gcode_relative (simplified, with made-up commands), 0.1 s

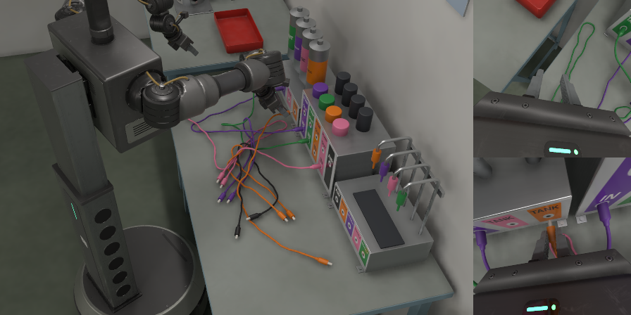R 653 -132 58, 52 -24 -82, -42 -91 0, 15. L 535 301 158, 58 0 -82, 0 -100 0, 34. Base. Camera -487 -1296 1420, 44 56 -70, 79 -62 -1

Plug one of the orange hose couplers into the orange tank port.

T1 G91 G1 X2.5 Y-1.9 Z-0.1 A0.0 B0.0 C0.0 S0.0
